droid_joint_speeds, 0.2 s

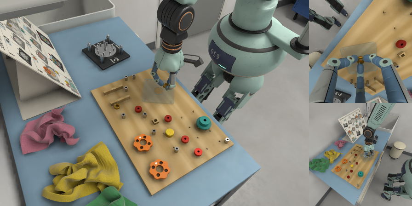R joints -8 26 122 -1 24 -5, 390 58 57, 0 1 -100, 97 24 0, 16, tips 0 -15 146, 14 8 146, -14 8 146. Torso joints 289. Base. Camera 739 479 606, -38 -52 -77, -85 53 6

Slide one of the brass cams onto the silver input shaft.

[0.56, 0.00, -0.18, 0.16, 0.16, -0.68, 0.99, 0.000, 0.000, 0.000, 0.000, 0.000, 0.000, 0.000, 0.000, 0.000, 0.000, 0.000, 0.000, 0.00]
